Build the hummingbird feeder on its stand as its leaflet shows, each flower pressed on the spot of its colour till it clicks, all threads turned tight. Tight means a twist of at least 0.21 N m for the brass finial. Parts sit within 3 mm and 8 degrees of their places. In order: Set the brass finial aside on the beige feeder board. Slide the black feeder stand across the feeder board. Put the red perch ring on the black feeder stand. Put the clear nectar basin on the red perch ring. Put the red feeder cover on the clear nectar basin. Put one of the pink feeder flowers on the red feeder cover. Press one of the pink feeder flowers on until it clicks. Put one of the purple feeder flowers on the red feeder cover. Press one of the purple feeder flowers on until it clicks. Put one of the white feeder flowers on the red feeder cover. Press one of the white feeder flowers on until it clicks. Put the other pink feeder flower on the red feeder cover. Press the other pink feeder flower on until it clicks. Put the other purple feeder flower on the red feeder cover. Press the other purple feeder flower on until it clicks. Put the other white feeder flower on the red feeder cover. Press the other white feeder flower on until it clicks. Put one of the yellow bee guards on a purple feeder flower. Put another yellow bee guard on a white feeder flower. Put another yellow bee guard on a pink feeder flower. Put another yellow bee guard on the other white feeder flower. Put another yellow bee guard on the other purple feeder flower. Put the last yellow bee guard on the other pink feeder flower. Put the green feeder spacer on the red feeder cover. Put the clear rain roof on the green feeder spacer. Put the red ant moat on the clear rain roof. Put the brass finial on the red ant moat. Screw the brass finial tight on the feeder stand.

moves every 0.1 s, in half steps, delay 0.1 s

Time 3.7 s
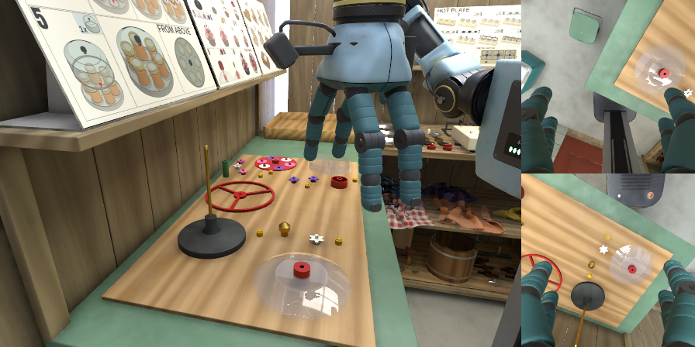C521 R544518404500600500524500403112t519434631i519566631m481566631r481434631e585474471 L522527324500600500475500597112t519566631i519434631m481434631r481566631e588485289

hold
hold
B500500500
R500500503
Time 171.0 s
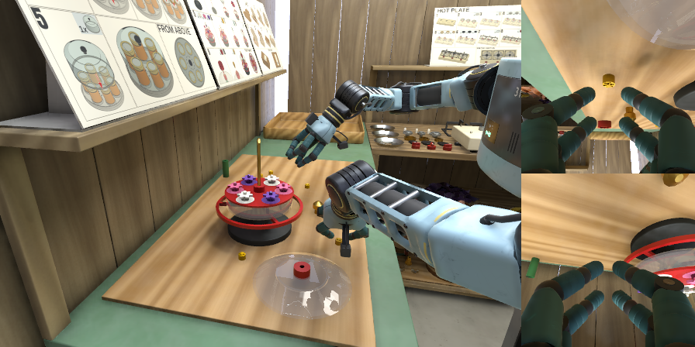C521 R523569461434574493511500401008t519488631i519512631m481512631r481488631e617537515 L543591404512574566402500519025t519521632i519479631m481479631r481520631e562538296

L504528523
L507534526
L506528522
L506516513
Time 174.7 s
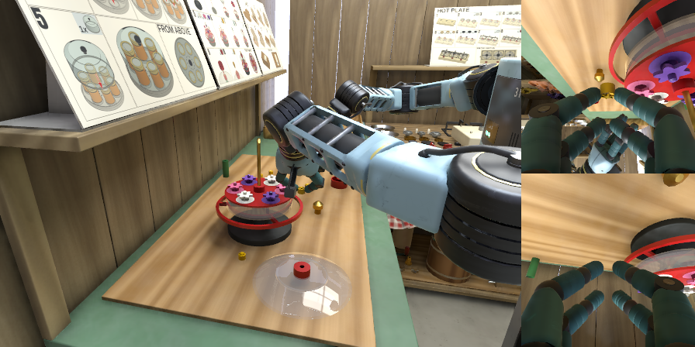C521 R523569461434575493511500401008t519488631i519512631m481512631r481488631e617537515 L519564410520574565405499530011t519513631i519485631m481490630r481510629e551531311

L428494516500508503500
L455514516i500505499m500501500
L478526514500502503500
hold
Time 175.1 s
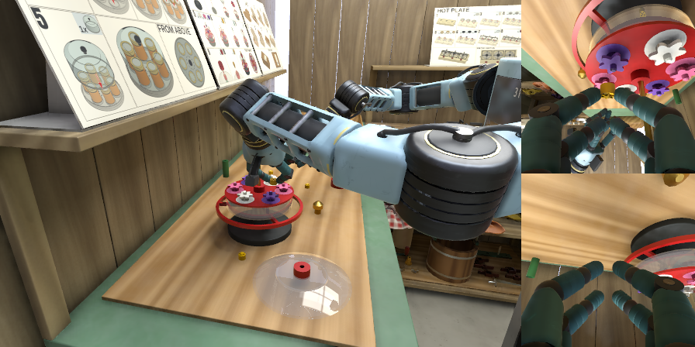C521 R523569461434575493511500401008t519488631i519512631m481512631r481488631e617537515 L506561413523574563407499536011t519513631i519485631m481490630r481510629e547529323

L500514503
Lt500498500i500503499m500499501r500501501
Lt500499500i500502499m500498501r500502501
hold
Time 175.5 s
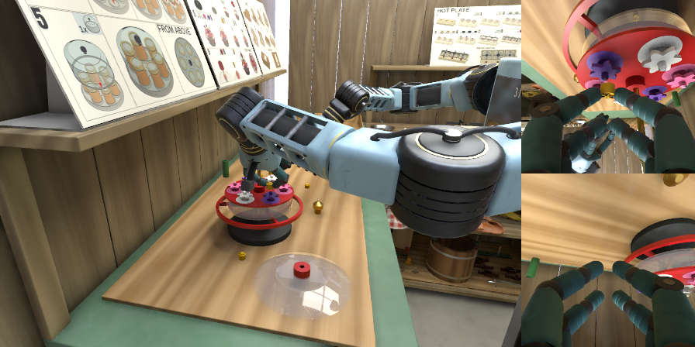C521 R523569461434574493511500401008t519488631i519512631m481512631r481488631e617537515 L505564414523574563407498536011t519513631i519486631m481490630r481510629e547530325

Lm500498500
L503502497500502500500i500501500r500502501
L504508496500504500500
L506514495
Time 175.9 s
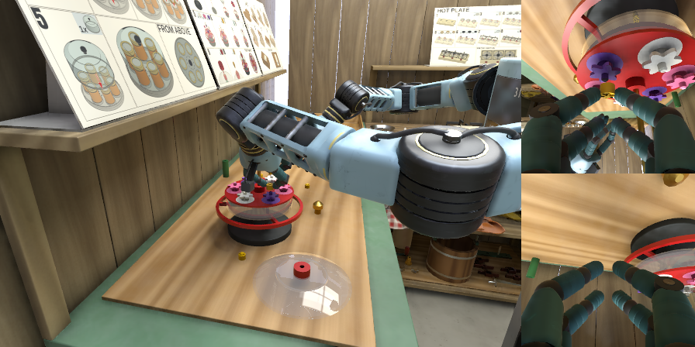C521 R523569461434575493511500401008t519488631i519512631m481512631r481488631e617537515 L505564414523574563407498536012t519514631i519485631m481488630r481512630e547530325

L504518496500504500500m500499500
L503518497
Lr500501500
Lt500499500i500501500
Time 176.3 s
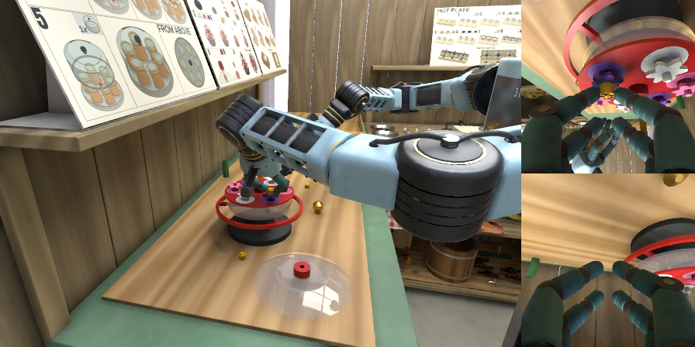C521 R523569461434575493511500401008t519488631i519512631m481512631r481488631e617537515 L505567413524574563408498538013t519513631i519484631m481487630r481512631e547531325

Lt500501500i500501500r500499500
Lt500503500i500498500m500498500r500502500
Lt500505500i500495500m500496500r500504500
Lt500506500i500493500m500494500r500507500
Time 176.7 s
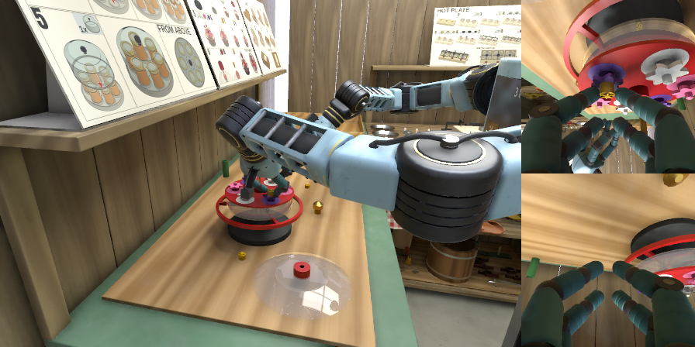C521 R523569461434574493511500401008t519488631i519512631m481512631r481488631e617537515 L505567413524574563408498538015t519515631i519484631m481486630r481513631e547531325

Li500493500
Li500496500m500496501r500504500
L503498497i500500499
Li500502500
Lm500499500
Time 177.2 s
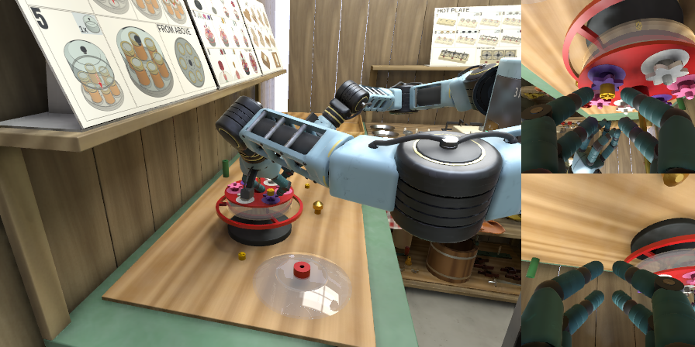C521 R523569461434575493511500401008t519488631i519512631m481512631r481488631e617537515 L505568413524574563408498538026t519520631i519477631m481481631r481520631e547531325

Li500501500
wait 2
L500476494
L496454487500498500500
L491444475500494500500
L483454464499490499500
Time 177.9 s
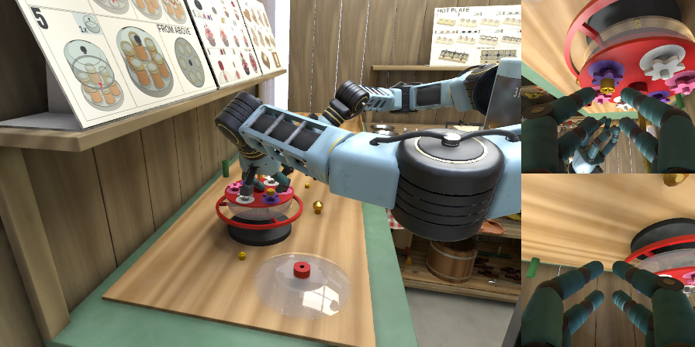C521 R523569461434575493511500401008t519488631i519512631m481512631r481488631e617537515 L505565412524574563407498538025t519520631i519479631m481480631r481520631e547530325

L473484446499486499500
L463520431500482497500
L453556421501480499500
L449580414501478499500
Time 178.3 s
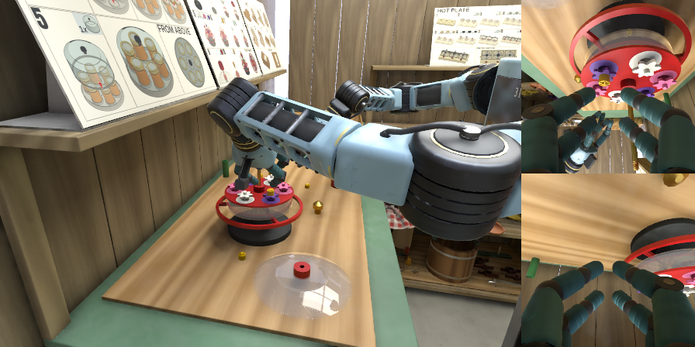C521 R523569461434574493511500401008t519488631i519512631m481512631r481488631e617537515 L501560406521574563405499532025t519520631i519479631m481480631r481520631e548529320

L448596415500478500500
L453604424499480499500
L463602447497482500500
L475596472499486501500
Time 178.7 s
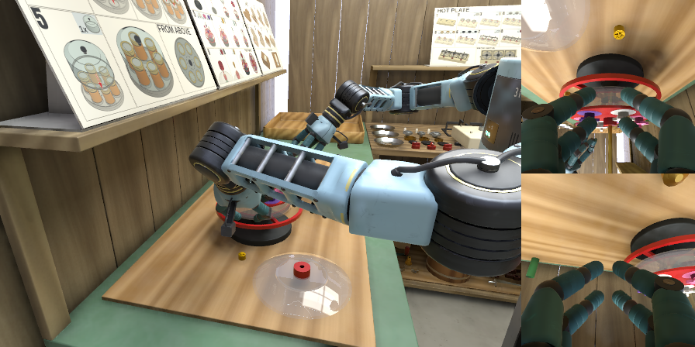C521 R523569461434575493511500401008t519488631i519512631m481512631r481488631e617537515 L491575391513574566402500519025t519520631i519479631m481480631r481520631e550534315

L487576498499490501500
L497556511
L501530513499496501500
L502514509
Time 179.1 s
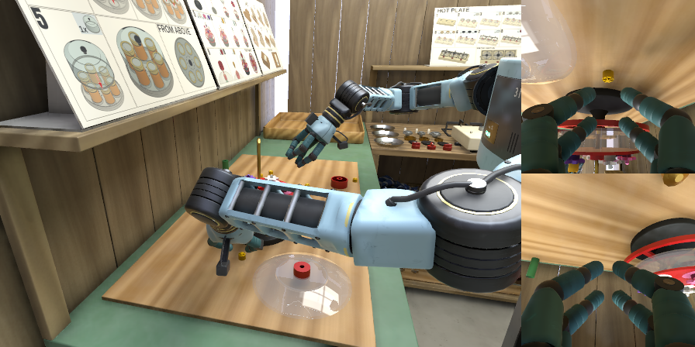C521 R523569461434575493511500401008t519488631i519512631m481512631r481488631e617537515 L488589389509574567401501513025t519520631i519479631m481480631r481520631e551539317

hold
hold
hold
L505508509
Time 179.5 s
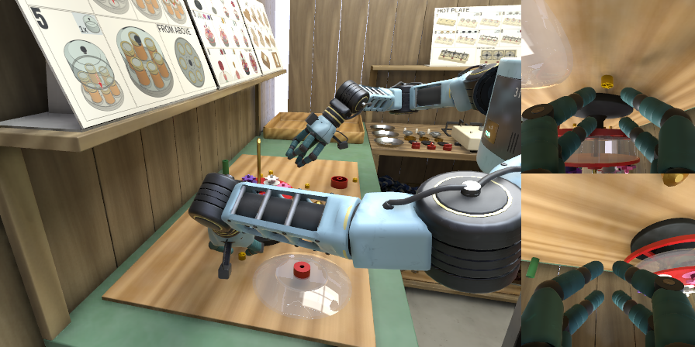C521 R523569461434575493511500401008t519488631i519512631m481512631r481488631e617537515 L488591390508574566401500512025t519520631i519479631m481480631r481520631e551540317

L506518516
L509524522
L507524520
L506520516
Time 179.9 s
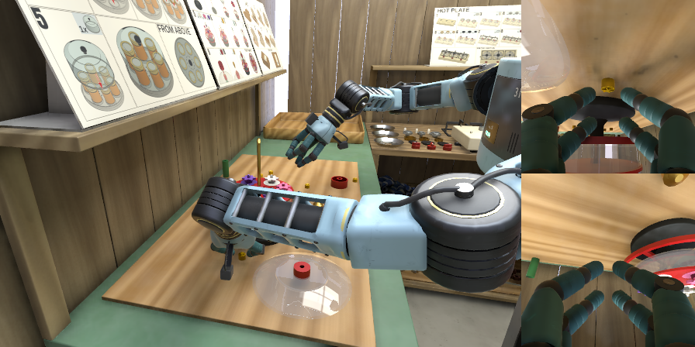C521 R523569461434575493511500401008t519488631i519512631m481512631r481488631e617537515 L488594392508574566401500512025t519520631i519479631m481480631r481520631e551541319

L504514513
L502508509
hold
L503500500
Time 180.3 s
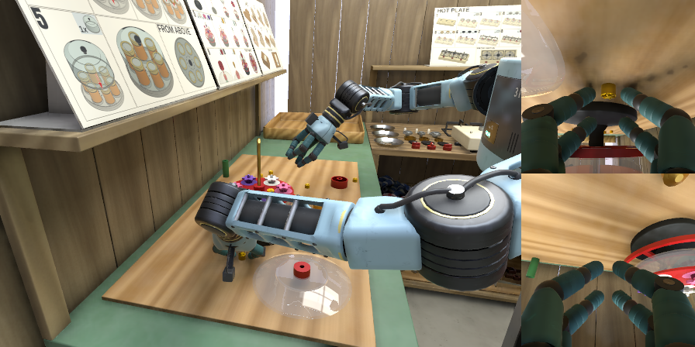C521 R523569461434575493511500401008t519488631i519512631m481512631r481488631e617537515 L489597395508574566401500512024t519520631i519479631m481480631r481520631e551542321

Lt500495500i500505500m500505500r500496500
hold
Lt500495500r500496500
Lt500499500i500502500m500501500r500499500
Lt500496498i500507498m500506498r500494498
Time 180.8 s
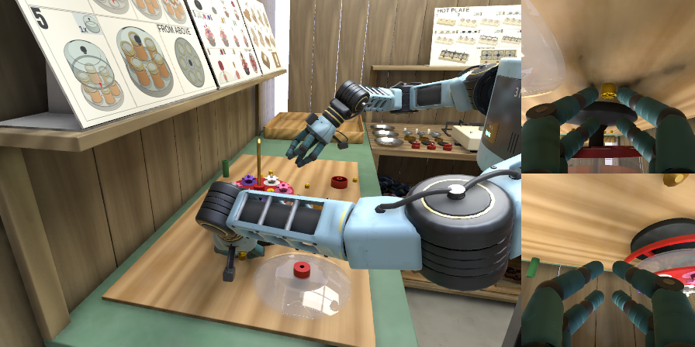C521 R523569461434574493511500401008t519488631i519512631m481512631r481488631e617537515 L489597395508574566401500512017t519516631i519483631m481484631r481517631e551543321

Lt500494498i500509497m500508497r500492497
hold
L503492500t500498500i500504499m500502500r500498500
L503486497t500499500i500503499m500499501r500501501
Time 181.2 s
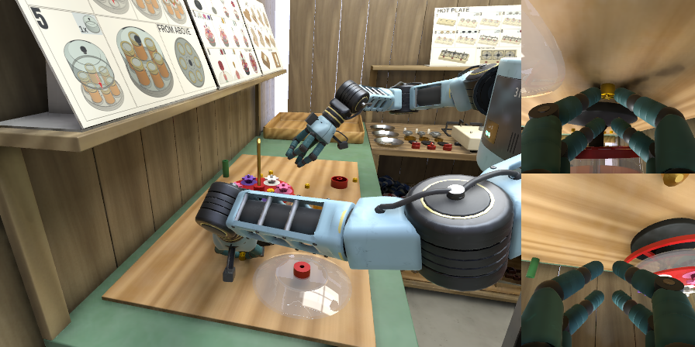C521 R523569461434575493511500401008t519488631i519512631m481512631r481488631e617537515 L489597395508574566401500512011t518513630i519486630m481490629r481510629e551543321

L501478486r500502501
L500474473t500497499i500504499
L498474462r500500501
L497478457
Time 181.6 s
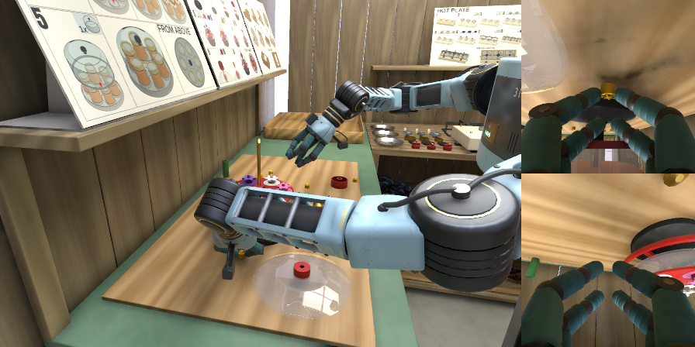C521 R523569461434575493511500401008t519488631i519512631m481512631r481488631e617537515 L489594393508574566401500512012t518514631i519486630m481490629r481511629e551541319

L499484469
L500492482
hold
hold
